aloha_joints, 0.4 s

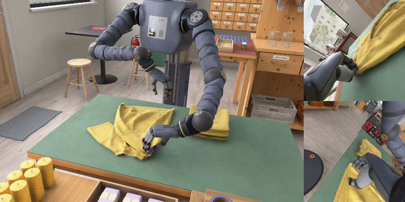R joints 58 4 -84 102 73 -65 -23, 288 168 88, 0 0 -100, -43 90 0, 38, tips 15 21 124, 21 74 125, 4 74 125, -13 74 122, -28 76 109. L joints 37 37 -13 46 98 -73 -100, 623 372 26, 33 -26 -91, -34 86 -38, 0, tips 12 -47 121, 22 -53 125, 3 -57 126, -13 -50 122, -28 -52 109. Torso joints 697. Base. Camera 1229 832 583, -72 -55 -43, -62 78 3
[0.642, 0.645, -0.232, 0.800, 1.714, -1.271, -1.751, 0.00, 0.012, -0.047, 0.121, 0.022, -0.053, 0.125, 0.003, -0.057, 0.126, -0.013, -0.050, 0.122, -0.028, -0.052, 0.109, 1.011, 0.068, -1.468, 1.783, 1.277, -1.131, -0.404, 0.39, 0.015, 0.021, 0.124, 0.021, 0.074, 0.125, 0.004, 0.074, 0.125, -0.013, 0.074, 0.122, -0.028, 0.076, 0.109, 0.697, 0.000, 0.000, 0.000]

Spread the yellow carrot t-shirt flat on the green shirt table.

[0.643, 0.645, -0.232, 0.797, 1.715, -1.272, -1.753, 0.00, 0.019, -0.072, 0.107, 0.019, -0.037, 0.117, 0.005, -0.046, 0.120, -0.013, -0.051, 0.122, -0.028, -0.052, 0.109, 0.985, 0.009, -1.479, 1.578, 1.406, -1.124, -0.720, 0.33, 0.015, 0.027, 0.124, 0.021, 0.070, 0.125, 0.004, 0.072, 0.125, -0.013, 0.072, 0.122, -0.028, 0.073, 0.109, 0.697, 0.000, 0.000, 0.000]
